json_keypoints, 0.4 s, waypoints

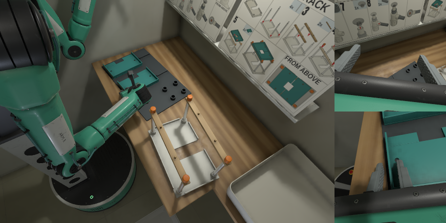R 340 25 828, -7 77 -63, 100 10 1, 25. L 556 155 1233, 75 -45 -48, -54 -84 -6, 110. Base. Camera 137 -609 1610, 34 44 -83, 84 -54 6
{"right": {"points": [348.7, -67.6, 904.5, 317.7, 22.6, 828.2, 362.8, 26.9, 828.5]}, "left": {"points": [465.9, 209.2, 1290.7, 520.7, 100.4, 1229.3, 591.3, 209.2, 1237.0]}, "base": [0.0, 0.0, 0.000]}

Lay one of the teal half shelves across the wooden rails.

{"right": {"points": [348.2, -66.9, 904.4, 329.7, 24.4, 828.1, 349.9, 26.4, 828.2]}, "left": {"points": [466.0, 209.4, 1290.6, 520.8, 100.5, 1229.2, 591.4, 209.4, 1236.9]}}
